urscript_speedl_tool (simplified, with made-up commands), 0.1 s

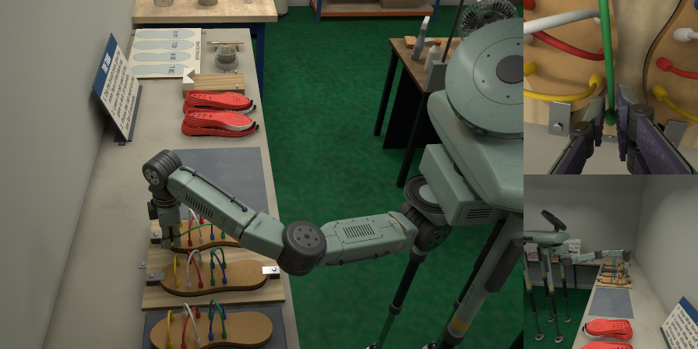R -212 949 807, -1 100 -1, 27 -1 -96, 11. Base. Camera 1027, 2 66 75, 100 -3 0

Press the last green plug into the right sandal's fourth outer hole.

speedl(in_tool([0.033, 0.094, -0.130, -0.15, -0.10, 0.37]), a=5)
rq_move(255)
set_base([0.000, 0.000, 0.00])
